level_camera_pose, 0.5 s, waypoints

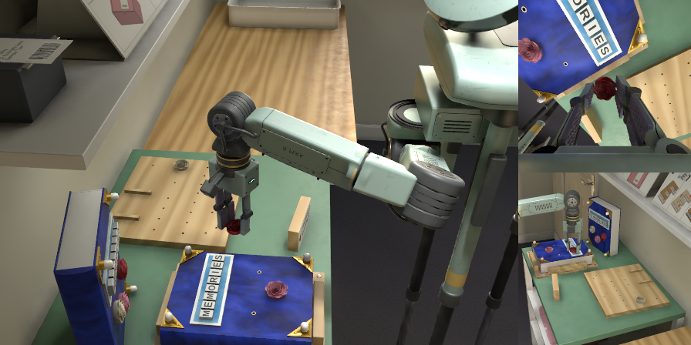R -53 725 842, -1 100 0, -81 0 59, 36. Base. Camera 867, 0 58 81, 100 1 0
R487681461499600500419500559036 B500500500

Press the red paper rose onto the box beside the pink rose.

R498688443500600500419500559035
